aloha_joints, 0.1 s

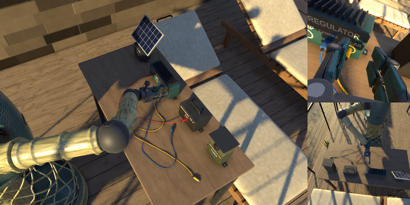R joints 112 30 44 104 22 48 114, 925 -115 102, 87 7 -49, 8 -100 0, 44. Torso joints 646. Base. Camera 411 -889 1277, 31 50 -81, 86 -51 1
[1.959, 0.523, 0.771, 1.818, 0.388, 0.834, 1.994, 0.39, 0.646, 0.000, 0.000, 0.000]

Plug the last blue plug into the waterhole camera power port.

[2.076, 0.555, 0.679, 1.826, 0.568, 0.607, 1.827, 0.47, 0.646, 0.000, 0.000, 0.000]
